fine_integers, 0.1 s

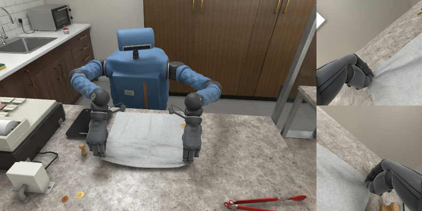R 768 -17 943, 6 0 -100, 100 2 6, 0, tips 17 47 120, 24 55 124, 6 48 122, -14 43 56. L 755 319 939, 5 0 -100, -100 -3 -5, 0, tips 17 -48 120, 24 -55 124, 6 -48 121, -14 -43 56. Camera 1308 266 1552, -82 -9 -56, -11 99 0
76849,-1669,94318,21734,22090,642,0,1724,4735,12027,2421,5494,12410,560,4826,12159,-1356,4274,5600,75469,31854,93935,-22283,21601,-597,0,1694,-4793,12036,2418,-5476,12438,560,-4823,12122,-1354,-4256,5603

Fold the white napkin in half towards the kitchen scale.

76525,-1584,94636,21755,22105,608,0,2023,6518,11125,2320,4086,11802,560,4207,11805,-1354,4278,5592,75152,31903,94345,-22287,21628,-575,0,2064,-6514,11150,2314,-4021,11809,560,-4193,11765,-1342,-4250,5673
